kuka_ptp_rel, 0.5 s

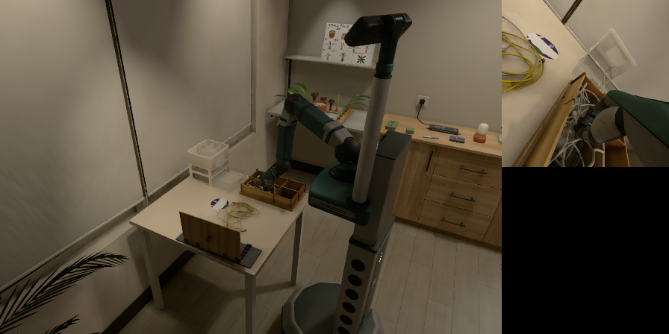R joints 16 65 112 -36 -14, 540 -135 55, 1 -15 -99, 100 -9 2, 0, tips 15 41 125, 24 46 124, 7 51 126. Torso joints 757. Base. Camera -329 1239 1151, 50 -70 -51, -82 -58 0

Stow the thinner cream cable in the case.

PTP_REL {A1 0.12, A2 -0.87, A3 1.00, A4 -0.13, A5 -0.10}
GRIP(13.3)
SET_thumb({thumb_x -1.6, thumb_y -23.1, thumb_z 3.9})
SET_index({index_x 3.4, index_y 19.5, index_z 2.7})
SET_middle({middle_x 0.2, middle_y 20.0, middle_z 2.9})
